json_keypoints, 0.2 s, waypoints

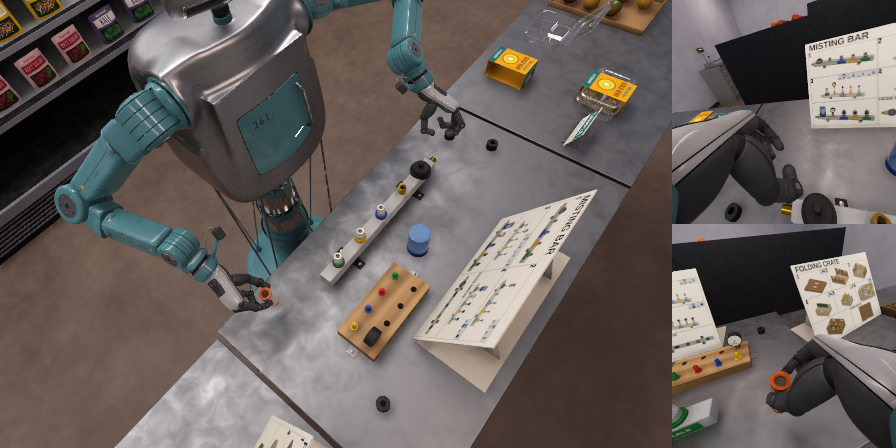R 334 -307 114, 38 61 -70, 78 -61 -10, 13, tips 15 27 124, 15 66 125, 7 44 63. L 416 281 172, 23 -37 -90, -85 -52 -1, 15, tips 17 -26 106, 17 -68 108, 7 -44 74. Base. Camera 775 -449 1049, -39 35 -85, 76 64 -9
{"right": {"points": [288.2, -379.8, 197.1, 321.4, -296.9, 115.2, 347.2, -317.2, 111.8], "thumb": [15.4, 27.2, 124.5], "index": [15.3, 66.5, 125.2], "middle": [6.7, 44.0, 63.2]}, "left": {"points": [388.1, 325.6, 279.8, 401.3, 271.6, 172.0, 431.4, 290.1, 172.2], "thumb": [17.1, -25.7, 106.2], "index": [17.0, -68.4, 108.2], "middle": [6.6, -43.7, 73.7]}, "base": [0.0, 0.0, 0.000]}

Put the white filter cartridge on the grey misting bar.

{"right": {"points": [349.9, -277.8, 214.9, 379.4, -176.9, 156.1, 395.9, -186.9, 150.6], "thumb": [16.3, 35.9, 122.7], "index": [16.4, 58.6, 123.3], "middle": [6.7, 44.0, 63.0]}, "left": {"points": [388.6, 325.5, 279.8, 401.7, 271.5, 172.0, 431.9, 290.0, 172.1], "index": [16.9, -68.5, 108.1], "middle": [6.6, -43.4, 72.8]}, "base": [-0.5, -0.2, 0.001]}
